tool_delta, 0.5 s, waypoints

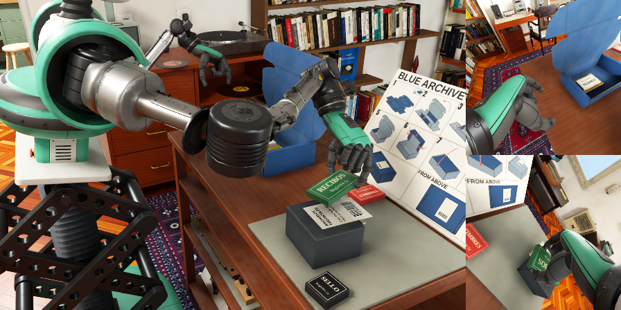R 226 437 738, -16 98 -15, 66 -1 -75, 33, tips 15 13 124, 15 77 125, 6 45 63, -10 42 56, -22 42 51. L -63 407 1334, 12 88 -45, -96 -1 -28, 44, tips 15 -6 124, 15 -87 126, 6 -43 74, -10 -40 66, -21 -39 60. Base. Camera 1298, -1 46 89, 100 2 0

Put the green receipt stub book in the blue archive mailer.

R570317483488500439485t503533492i504468490m500500500r500500500l500500500 L500500499500500500499t499499500i500499500m500500500r500500499l500500500 B500500500
